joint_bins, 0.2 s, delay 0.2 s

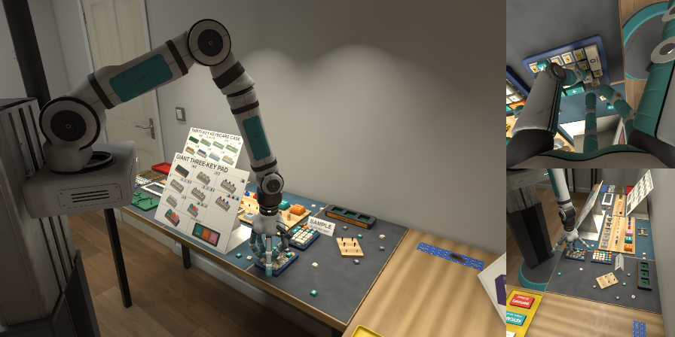R joints 0 56 106 3 18 -147, 530 3 52, -2 1 -100, -81 59 3, 30, tips 0 -23 147, 112 -36 130, 13 19 147, -13 19 146, -111 -36 131. Torso joints 872. Base. Camera 255 -787 644, 26 90 -34, 96 -29 -2

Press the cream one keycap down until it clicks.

129 131 123 138 141 119 84 128 128 128 128 128 128 128 128 128 128 128 128 128 128 128 128 128 128 128
